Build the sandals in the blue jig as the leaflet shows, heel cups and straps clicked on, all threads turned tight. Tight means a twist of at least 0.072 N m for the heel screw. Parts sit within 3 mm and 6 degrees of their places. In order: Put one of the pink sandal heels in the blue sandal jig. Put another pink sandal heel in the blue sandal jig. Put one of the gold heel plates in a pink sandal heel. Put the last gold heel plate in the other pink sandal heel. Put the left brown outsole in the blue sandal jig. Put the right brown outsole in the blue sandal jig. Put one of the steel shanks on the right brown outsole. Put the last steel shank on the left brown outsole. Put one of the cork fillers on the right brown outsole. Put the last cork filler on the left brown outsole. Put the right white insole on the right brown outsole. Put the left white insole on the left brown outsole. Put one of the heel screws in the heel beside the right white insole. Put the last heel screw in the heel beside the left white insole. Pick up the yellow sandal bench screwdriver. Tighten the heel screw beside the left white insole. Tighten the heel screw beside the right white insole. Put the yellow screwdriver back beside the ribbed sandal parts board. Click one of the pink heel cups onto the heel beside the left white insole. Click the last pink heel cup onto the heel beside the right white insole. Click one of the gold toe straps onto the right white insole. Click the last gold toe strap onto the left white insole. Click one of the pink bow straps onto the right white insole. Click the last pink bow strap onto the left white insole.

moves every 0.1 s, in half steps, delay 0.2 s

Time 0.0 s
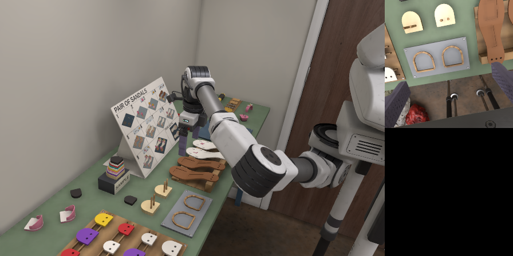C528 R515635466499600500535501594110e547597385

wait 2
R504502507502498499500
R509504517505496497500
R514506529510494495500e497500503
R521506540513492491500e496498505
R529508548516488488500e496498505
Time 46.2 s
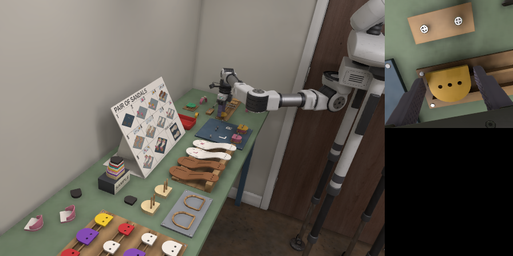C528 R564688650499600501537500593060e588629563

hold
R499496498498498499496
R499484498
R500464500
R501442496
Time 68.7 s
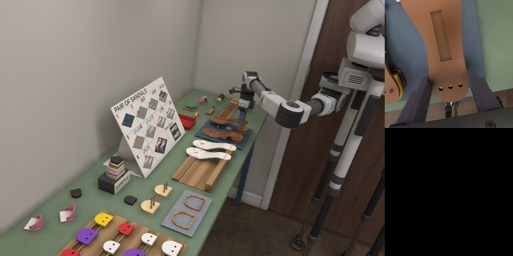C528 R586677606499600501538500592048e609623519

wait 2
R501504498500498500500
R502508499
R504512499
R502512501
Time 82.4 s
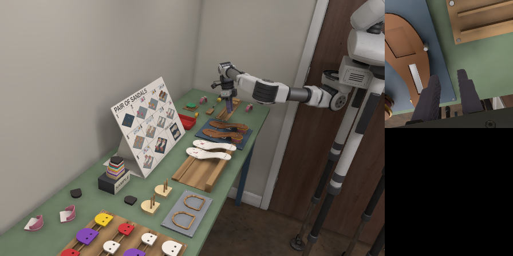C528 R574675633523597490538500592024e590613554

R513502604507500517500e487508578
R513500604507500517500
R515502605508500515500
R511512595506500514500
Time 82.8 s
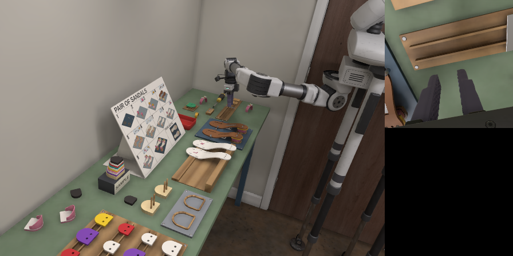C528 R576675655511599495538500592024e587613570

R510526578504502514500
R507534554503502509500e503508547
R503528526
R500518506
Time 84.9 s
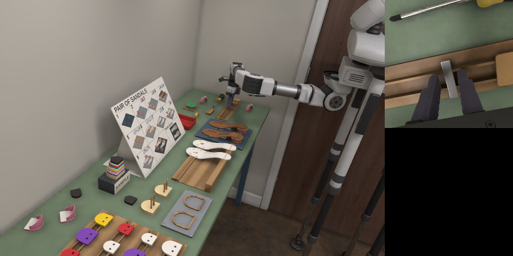C528 R580688678499600501538500592024e586620589

R500502500499500502485
hold
hold
hold
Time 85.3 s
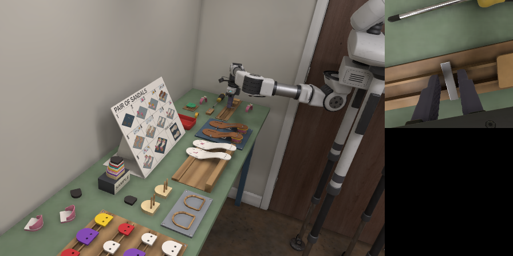C528 R580688678499600501538500592024e586621589

hold
hold
hold
R498492499500500500497
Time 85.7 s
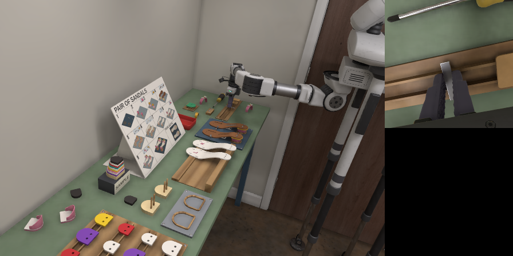C528 R580688679498600501538500592011e586620589

R499476498
R499450496501500498500e500472492
R496434484499500498500e501460482
R488446450498500493500e500468458
R481466417495500490500
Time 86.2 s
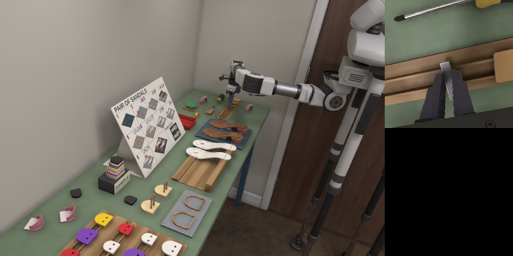C528 R580683678499600501538500592011e586618588

R476484399495500488500
R477492395495500488500
R477498395495500488500e509504413
R477500395495500488500e513496420
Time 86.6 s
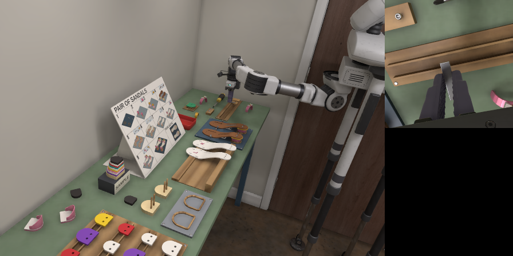C528 R576675663504600498538500592011e586614575

R477500395495500488500
R477498395493500488500
R477496397495500488500e523498430
R475498394495500490500
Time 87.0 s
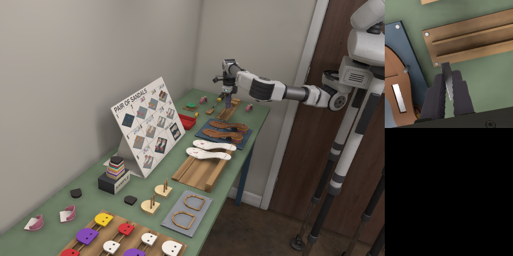C528 R571675640513599495538499592011e589614557

R475498394495500490500
R477498395493500488500
R477498397495500488500e526496449
R477500397495500490500e527492452
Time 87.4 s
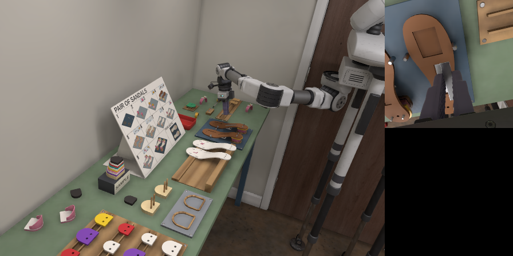C528 R566674618520598492538500592011e594615543

R477504397495500490500e527480458
R479514404495500490500e521476471
R485530433496500493500e514490481
R493544467
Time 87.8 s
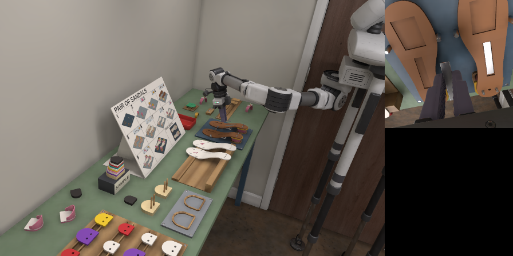C528 R562675596528595489538500592011e600613532

R502542488
R506528495498500499500
R505514497
R502506501
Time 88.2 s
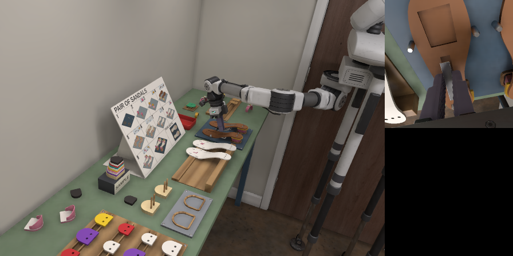C528 R560682586532594487538500592011e602614529

hold
hold
hold
R502502501
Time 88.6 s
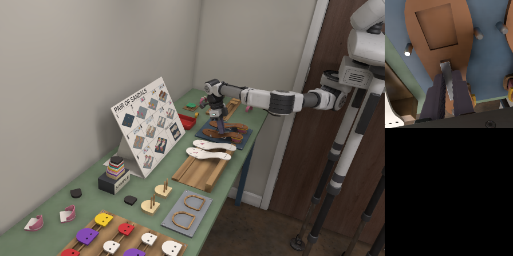C528 R560684586532594486538500592011e602615529

R504506499
R505510497
R505510497502500499500
R504510499
R502506501500500500500
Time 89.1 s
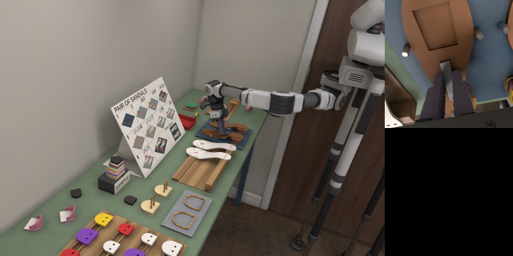C528 R561685586532594486538500592011e602616529

R500500500500500500500
hold
hold
hold
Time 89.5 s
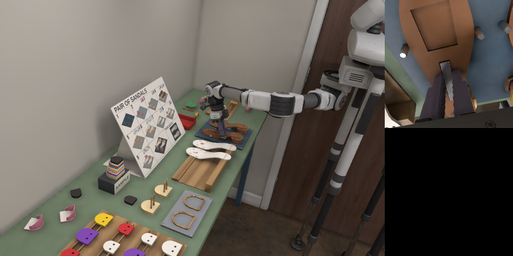C528 R561686586532594487538499592011e602617528

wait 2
R500500500500500500540
R499500502500500500540
R499500502500500500540
R500500500500500500540
R500500500500500500531
hold
